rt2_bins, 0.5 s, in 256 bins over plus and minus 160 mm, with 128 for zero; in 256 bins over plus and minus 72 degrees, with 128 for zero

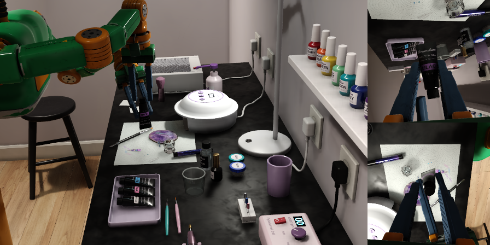R 371 51 926, 1 1 -100, -99 13 -1, 30. L 369 58 878, 27 -76 -59, 96 28 9, 27. Camera 441 -1157 1391, 3 91 -41, 100 -5 -4

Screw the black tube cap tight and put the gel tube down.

0 127 109 151 126 122 133 161 131 129 128 133 126 124 187
